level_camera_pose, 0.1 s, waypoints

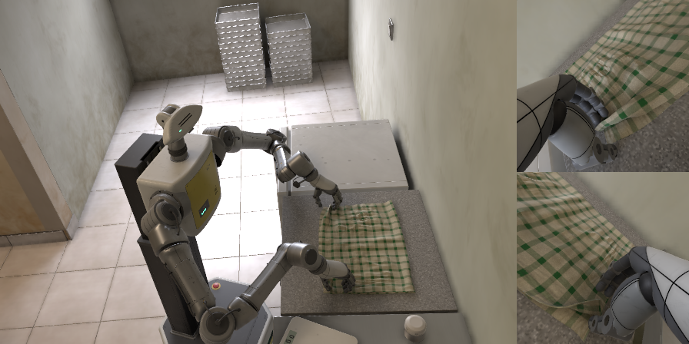R 121 1340 1022, 0 100 0, 99 0 13, 38, tips 14 23 134, 25 78 135, 6 78 135, -11 77 131. L 136 1350 1438, 0 100 0, -96 0 29, 42, tips 14 -23 134, 24 -82 134, 6 -79 135, -11 -77 132. Camera 1367, -7 62 78, 99 11 0
R530835505500600500599500513038t500500500i500500500m500500500r500500500 L534838609500600500404500529042t500500500i500500500m500500500r500500500

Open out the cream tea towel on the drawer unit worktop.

Rr500501500 L533838610500600500404500529041i500503501m500498501r500499500
